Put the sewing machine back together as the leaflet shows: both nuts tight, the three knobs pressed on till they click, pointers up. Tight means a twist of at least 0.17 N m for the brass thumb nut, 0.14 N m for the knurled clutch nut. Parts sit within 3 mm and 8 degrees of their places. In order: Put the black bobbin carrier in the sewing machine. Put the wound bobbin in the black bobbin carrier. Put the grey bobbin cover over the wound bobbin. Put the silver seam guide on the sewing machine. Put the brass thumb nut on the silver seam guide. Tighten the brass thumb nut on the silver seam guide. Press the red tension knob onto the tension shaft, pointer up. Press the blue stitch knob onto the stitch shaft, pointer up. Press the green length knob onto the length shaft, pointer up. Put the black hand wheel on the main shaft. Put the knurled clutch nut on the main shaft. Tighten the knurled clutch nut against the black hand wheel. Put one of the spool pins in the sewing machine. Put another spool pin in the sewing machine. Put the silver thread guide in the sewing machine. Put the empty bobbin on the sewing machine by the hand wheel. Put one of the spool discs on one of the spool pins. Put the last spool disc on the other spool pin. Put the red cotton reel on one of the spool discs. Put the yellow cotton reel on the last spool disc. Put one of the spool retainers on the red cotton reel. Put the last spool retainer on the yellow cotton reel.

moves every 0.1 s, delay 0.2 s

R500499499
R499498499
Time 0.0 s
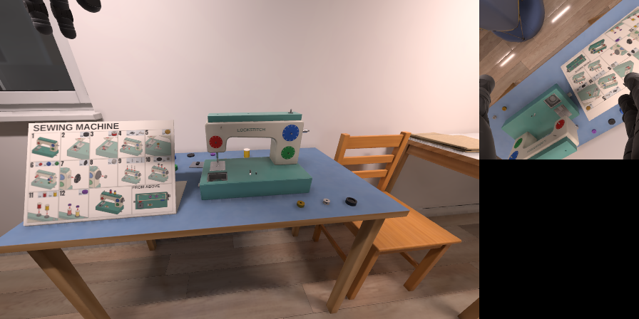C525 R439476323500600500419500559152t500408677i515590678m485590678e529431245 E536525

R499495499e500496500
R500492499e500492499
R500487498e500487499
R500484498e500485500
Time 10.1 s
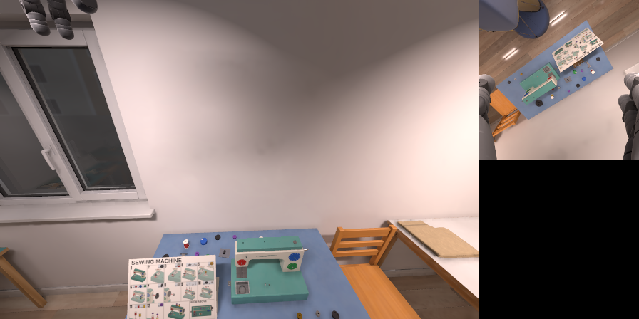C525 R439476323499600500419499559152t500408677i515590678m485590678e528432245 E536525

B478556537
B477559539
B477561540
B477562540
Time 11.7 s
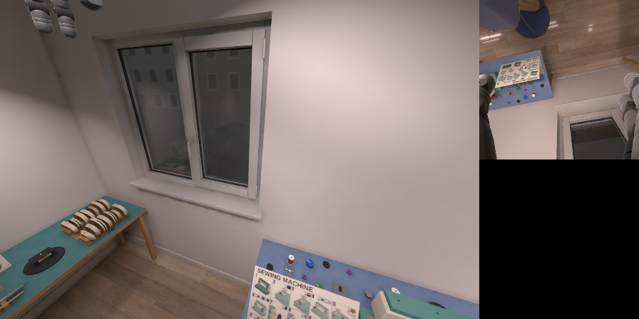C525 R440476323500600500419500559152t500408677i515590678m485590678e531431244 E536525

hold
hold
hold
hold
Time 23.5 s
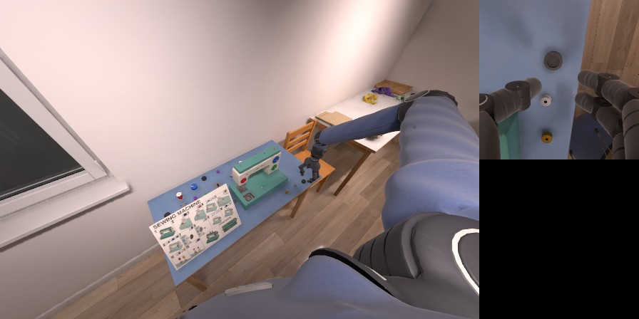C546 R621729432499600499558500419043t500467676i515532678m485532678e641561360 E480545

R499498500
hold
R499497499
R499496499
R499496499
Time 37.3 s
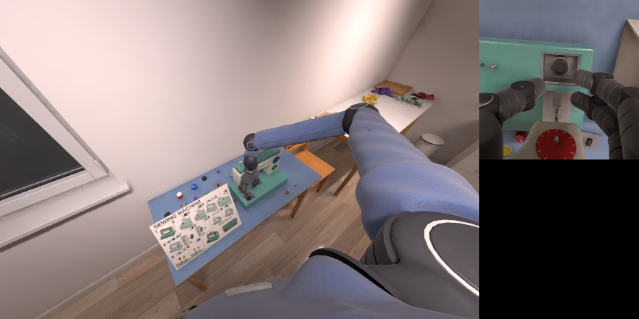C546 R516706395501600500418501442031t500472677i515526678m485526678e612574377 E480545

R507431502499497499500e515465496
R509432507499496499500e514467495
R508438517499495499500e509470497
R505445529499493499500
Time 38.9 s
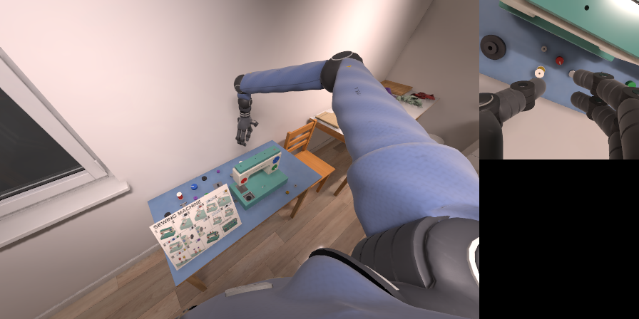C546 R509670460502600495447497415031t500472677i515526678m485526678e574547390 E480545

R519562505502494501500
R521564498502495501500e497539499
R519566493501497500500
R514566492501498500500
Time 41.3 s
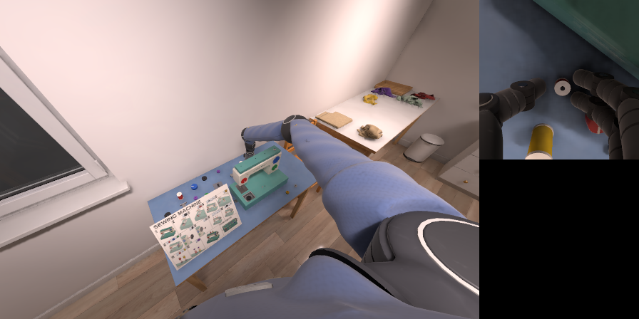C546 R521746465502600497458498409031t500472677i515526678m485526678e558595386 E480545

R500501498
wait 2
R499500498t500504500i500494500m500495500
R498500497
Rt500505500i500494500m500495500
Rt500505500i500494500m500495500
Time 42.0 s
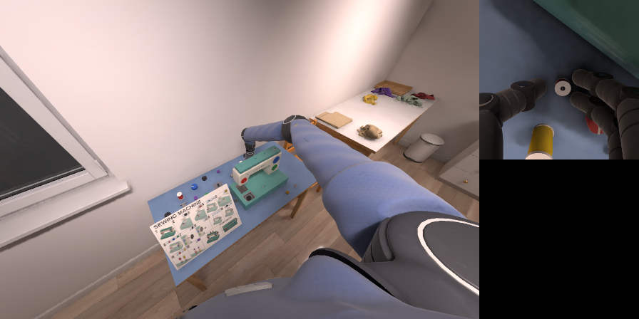C546 R521746465502600497458498409026t500475676i515522678m485523678e558596386 E480545

Ri500494500m500495500
Rt500505500i500494500m500495500
Rt500505500i500494500m500495500
Rt500505500i500494500m500495500
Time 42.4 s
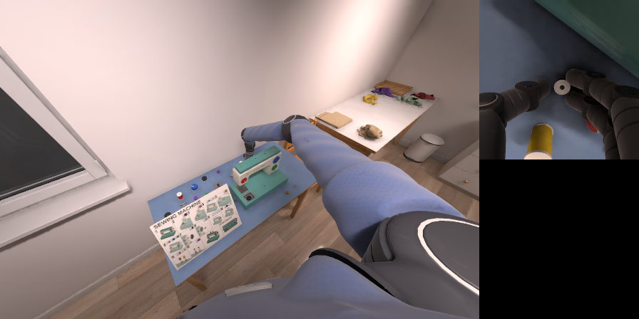C546 R521746465502600497458498409016t500479677i515516678m485518678e558596386 E480545

Rt500505500i500494500m500495500
Rt500501499i500498499m500499499
Rt500504498i500497498m500497498
hold
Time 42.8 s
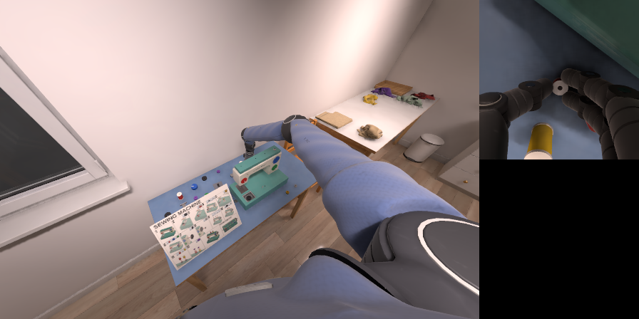C546 R521746465502600497458498409010t500481677i515511679m485515679e558595386 E480545

R499499497
R499497497
R500495498
R500492498
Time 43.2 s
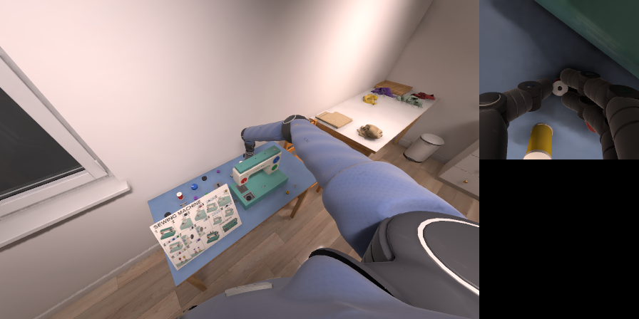C546 R521746464502600497458498409009t500481676i515511678m485514678e558595386 E480545

R500489498
R500488498
R500488498
R500489498
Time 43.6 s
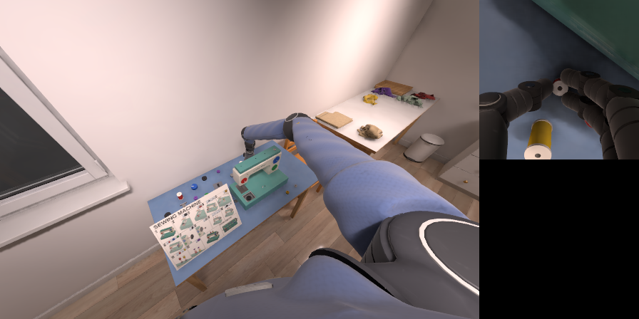C546 R521743464502600497458498409009t500481676i515511678m485514678e560593386 E480545

R500492499
hold
hold
hold
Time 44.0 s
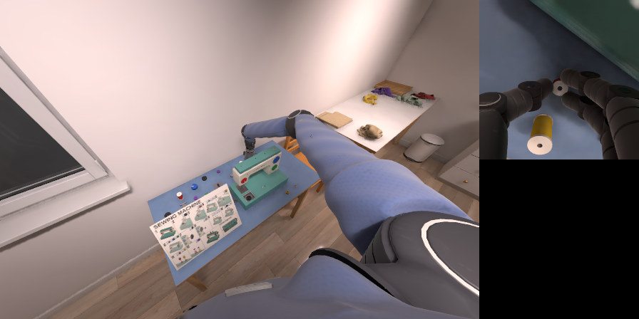C546 R521740464502600497458498409009t500481676i515511678m485514678e561591387 E480545

hold
R500487498e497494502
R499474499
R499460500
R498451499
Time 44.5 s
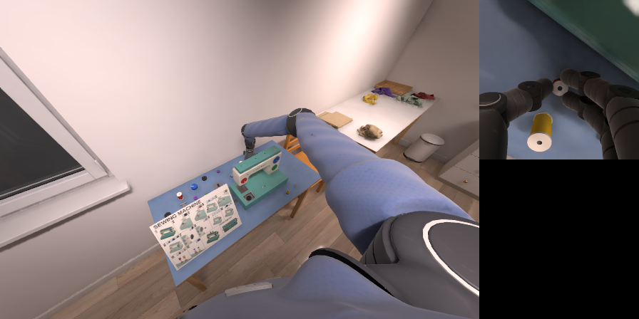C546 R521735464502600497458498409009t500481676i515511678m485514678e564586388 E480545

R497440500
R495434499
R495432498e509461503
R494431498e505461503
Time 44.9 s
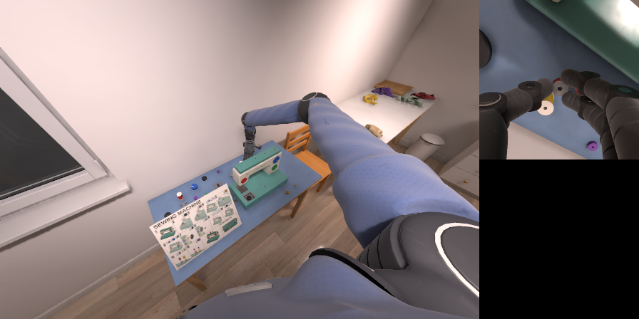C546 R519712465502600498458499409009t500481676i515511678m485514678e573570389 E480545

R492432497e503464501
R490431495
R489432493499501499500
R488432491e497465499
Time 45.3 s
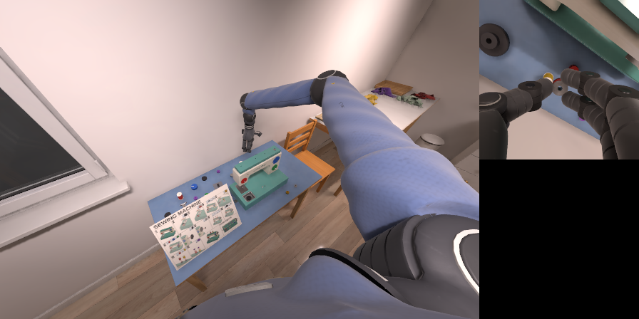C546 R516683464502600498458499409009t500481676i515511678m485514678e579552389 E480545

R487434487499502499500e497465498
R487434483499503499500e499467497
R490435479499504499500e504469495
R494436475499505499500e507471494
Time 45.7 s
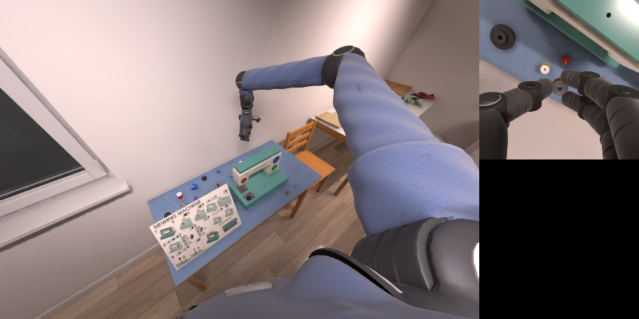C546 R511655459503600498455499410009t500481676i515511678m485514678e583536387 E480545

R499438470498507499500e511472492
R505441466498508499500
R511446460499508499500e525473486
R516453454499509498500e528471483
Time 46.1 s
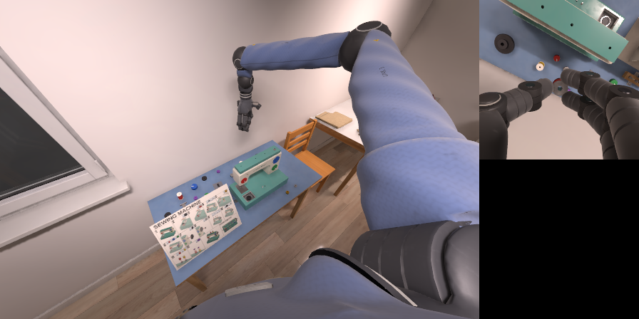C546 R511629447503600497447499415009t500481676i515511678m485514678e591522383 E480545

R519465446499510498500e532475481
R520479441499510499500e534481480
R521496438499510499500e533478477
R519510438498509499500e530486480
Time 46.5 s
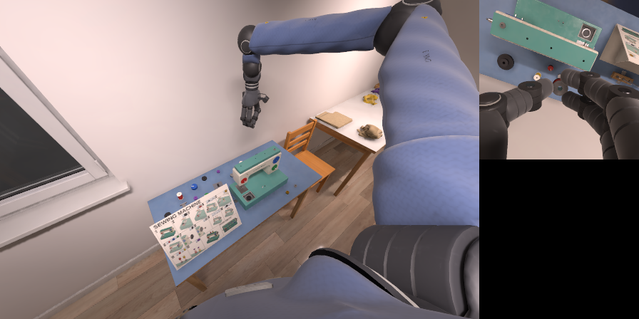C546 R519615426504600498436501423009t500481676i515511678m485514678e607511374 E480545

R516522440498508499500e528504487
R512533444498508499500e525519494
R508545452499508500500e517527500
R503553461499507500500e510529505
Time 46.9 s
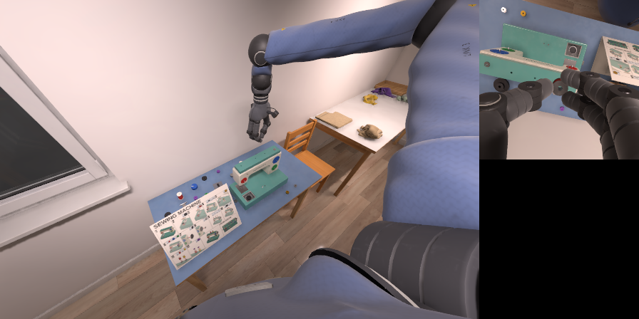C546 R526623401505600497427502432009t500481676i515511678m485514678e619510368 E480545

R497558472499506500500e498532511
R491561483499505500500e491533515
R488563494500504500500e485535517
R486563501500503501500e482536517
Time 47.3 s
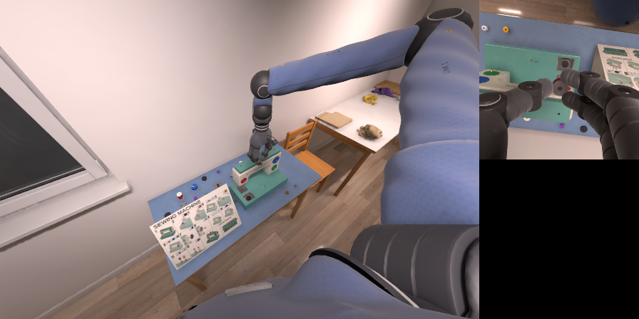C546 R525649389505600496421502439009t500481676i515511678m485514678e617522373 E480545

R487564505e481537516
R488564507501501501500e481538515
R490564507e481541513
R491564507e482542511
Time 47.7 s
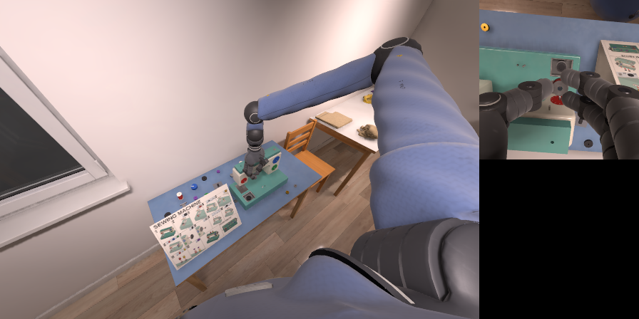C546 R520677391505600495419501442009t500481676i515511678m485514678e607537380 E480545

R493563506e482541509
R495562505
R497557502e485536505
R499548501e491532502
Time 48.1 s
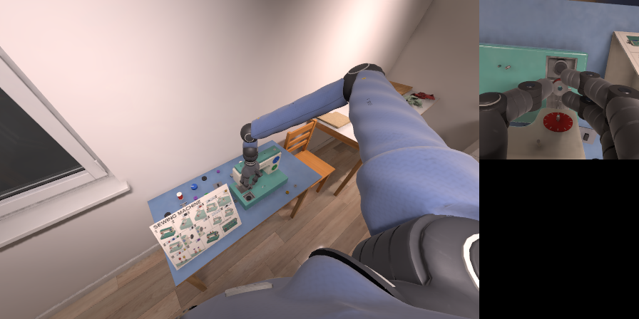C546 R517705394505600495419501442009t500481676i515511678m485514678e597554385 E480545

R499535500e500533498
R500524498e508531495
R500511498e507519496
hold
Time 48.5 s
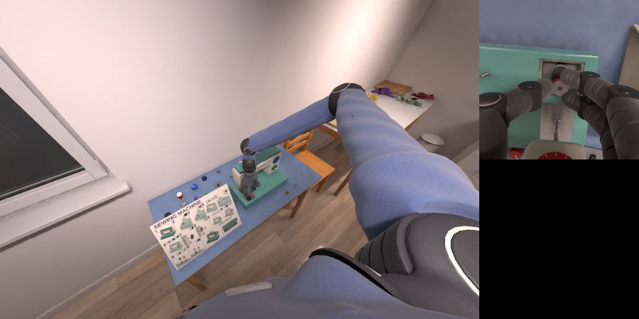C546 R517722394505600495419501442009t500481676i515511678m485514678e595568385 E480545

hold
R499499499
hold
hold
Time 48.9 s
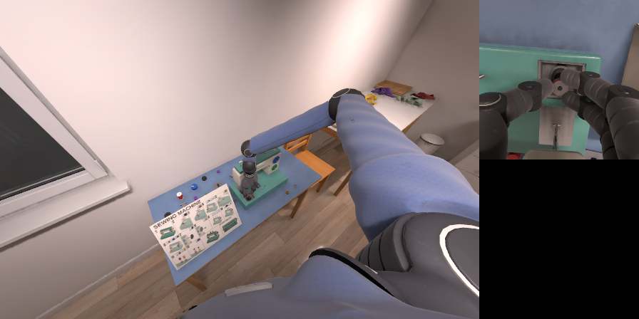C546 R517723394505600496419501442009t500481676i515511678m485514678e596569385 E480545

R500499499
hold
R500499499
hold
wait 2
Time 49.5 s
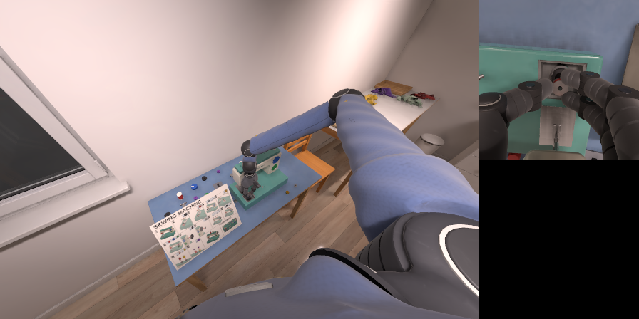C546 R517723394505600496419501442009t500481676i515511678m485514678e596569384 E480545

R498507499
R497516500
R497519499
R498515500501500501500e501517497
R500508498e506513496
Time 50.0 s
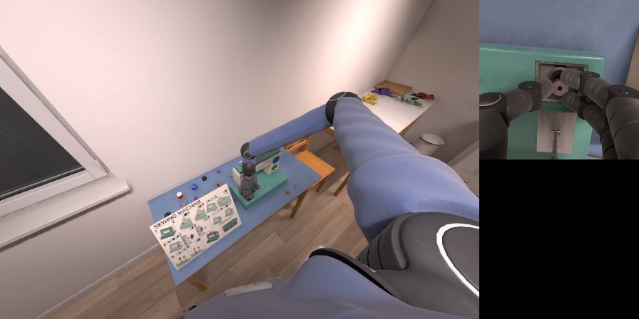C546 R516729395505600496419501442009t500481676i515511678m485514678e594573385 E480545

hold
hold
R499499499
hold
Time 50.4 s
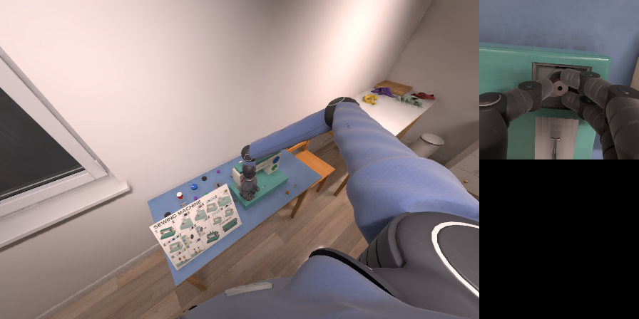C546 R516731394504600497419501442009t500481676i515511678m485514678e595576384 E480545

R499500499500500499500
hold
R499501499t500505499i500499500m500498500
R500502499
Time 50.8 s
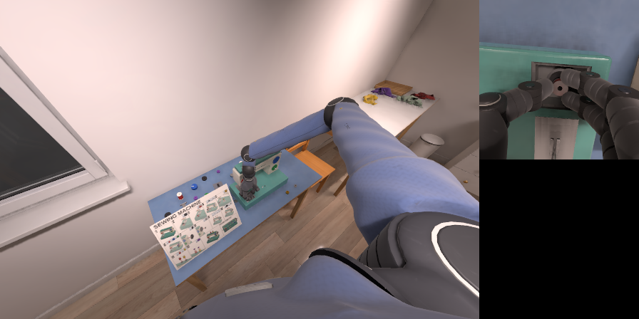C546 R516732394505600496419502442009t500481676i515511678m485514678e594577384 E480545

hold
hold
hold
Rt500502499m500499500
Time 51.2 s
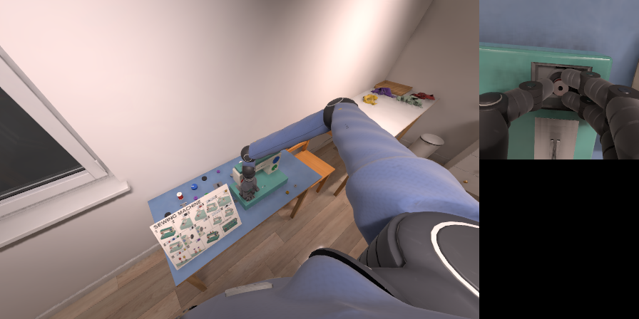C546 R516732395504600497419502442009t500482677i515512678m485515678e594577384 E480545

R500499499500500499500t500500499i500499500m500500501
Rt500498500i500502500m500502500
R499498498t500497500i500503500m500503500
R499489499i500503500
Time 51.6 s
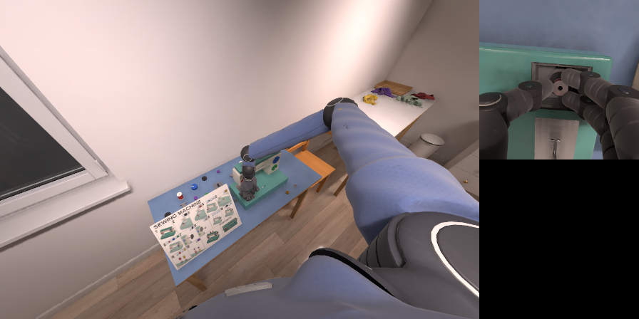C546 R516732395505600496419502442010t500481676i515512679m485515678e594577384 E480545

R498479500t500499500i500503500
R498473500t500501500i500505500
R498473499
R498482499
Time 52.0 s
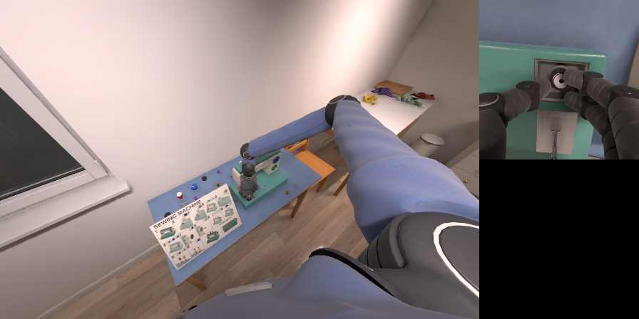C546 R516725395505600497419502442015t500479677i515516679m485518678e596573384 E480545

R499493499i500501500
hold
hold
R497504497t500504500i500495499m500496500
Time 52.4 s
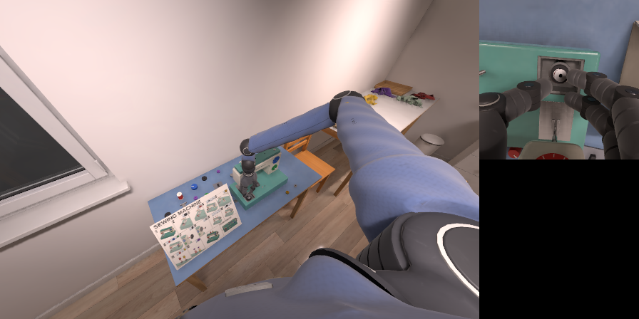C546 R516721395505600496419502442016t500480677i515519679m485518678e597571384 E480545

R495509495t500505500i500494499m500495500e492505502
R495513495t500505500i500494500m500495500
R497513497t500505500i500495500m500495500
R499513497t500505500i500495500m500495500
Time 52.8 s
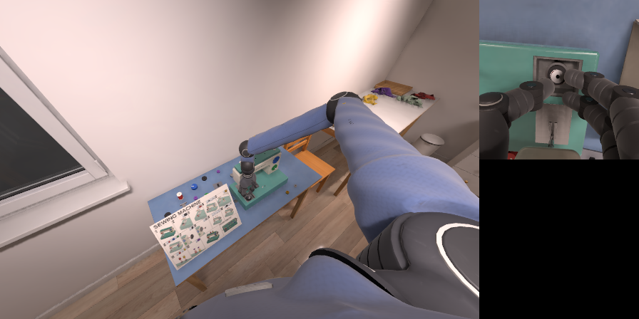C546 R514725394505600496419502442007t500484677i515514678m485514678e594573385 E480545

R500510498t500505500i500495500m500495500
R500505498t500505500i500496500m500496500
Rt500503499i500498499m500497499
Rt500506498i500495498m500495498
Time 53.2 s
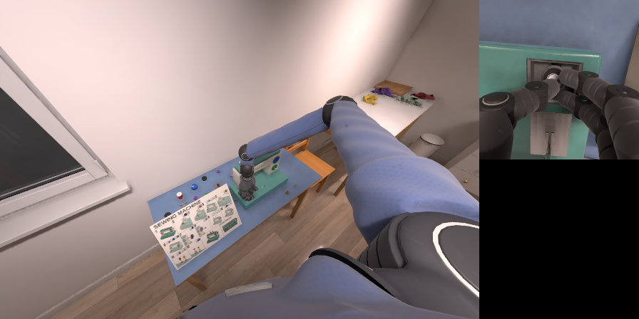C546 R514730394505600496419502442000t500490677i515508678m485508678e593576384 E480545

Rt500507497i500494498m500494498
R500499499i500494498m500494498
R500500499t500501500i500499500m500499500
hold
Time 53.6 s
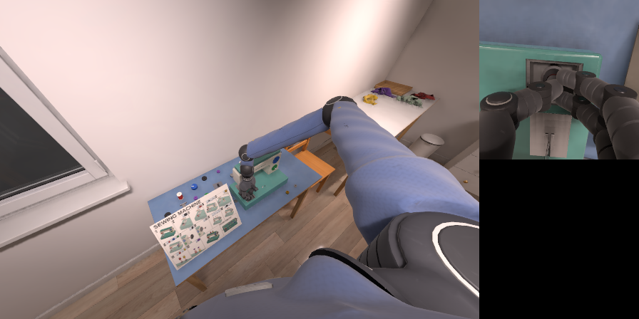C546 R514730394505600496419502442000t500493676i515506677m485505677e593576385 E480545

R499500499
Rt500501500
hold
hold
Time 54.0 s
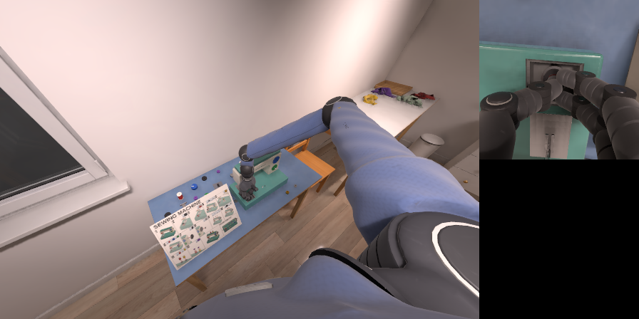C546 R514730394505600496419502442000t500492677i515506678m485506678e593576385 E480545

hold
R500499498
R500500498
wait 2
Rt500502499i500498500
R499500499i500499500
Rt500503499i500497499m500498499
R499501499t500502499i500498499
Rt500503499i500497499m500497499
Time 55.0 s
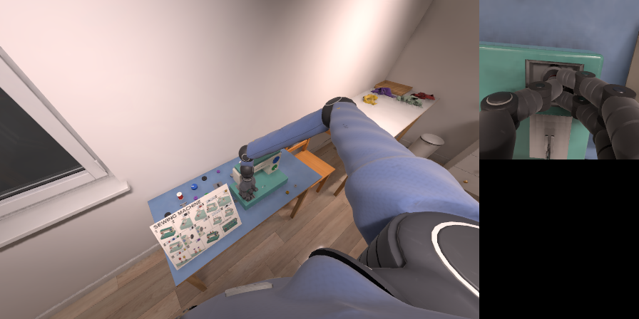C546 R514731394505600497419502442000t500493676i515506678m485506678e592577385 E480545

hold
Rt500504499i500497499
Rt500503499
Ri500498499m500498499
Rt500502499
R499501498
R499502497t500503499
R499502497t500504499i500497499m500497499
R499503496
hold
R499504497t500503499i500498499
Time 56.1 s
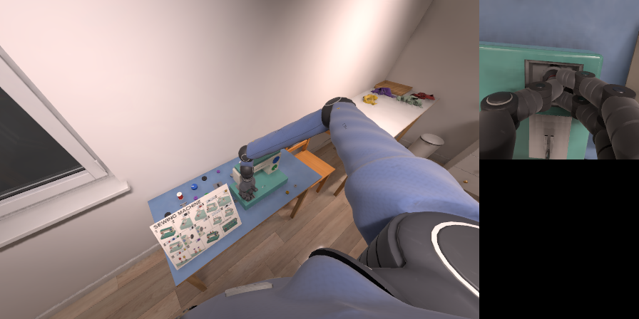C546 R514731393505600497419503442000t500493676i515506678m485506678e592577385 E480545

Rt500502499m500498499
hold
Rt500503499i500497499m500497499
Rt500504498i500496498m500496498
hold
R500501499
R501492500t500499500i500501499m500501499
R503483502t500490501i500510500m500510500
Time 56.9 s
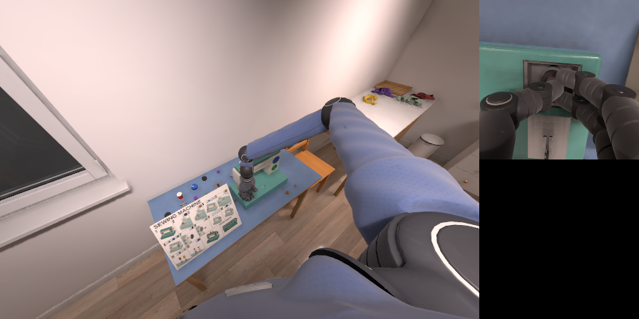C546 R514731393505600497419503442000t500494675i515505677m485505677e592577385 E480545

R504475503t500485502i500514501m500514501e508484500
R503475503i500513501m500513501
R501484502t500492501
hold
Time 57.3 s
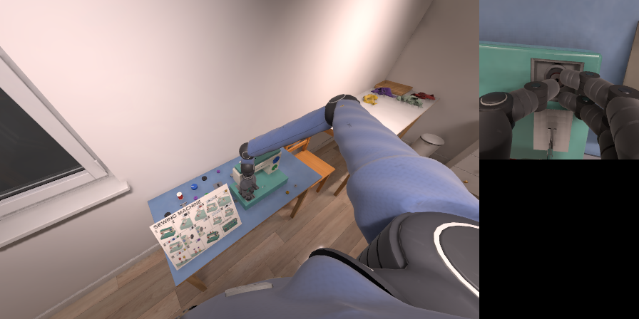C546 R515724394505600497419502442010t500483676i515515678m485515678e596571384 E480545

hold
hold
Rt500499500i500501501m500501501
Rt500488504i500512504m500512504
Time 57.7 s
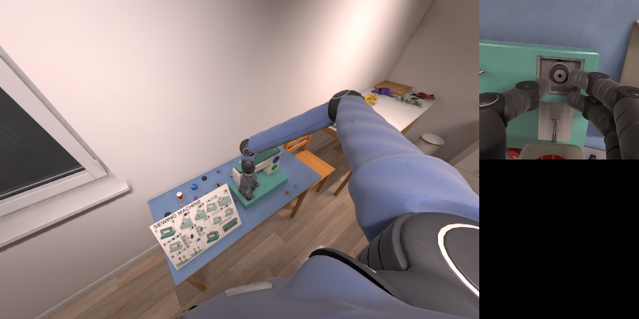C546 R516722395505600496419502442020t500478677i515520678m485520678e596570384 E480545

Rt500468507i500535507m500534507
Rt500447504i500550503m500550503
Rt500447497i500550497m500550497
Rt500462493i500539493m500540493
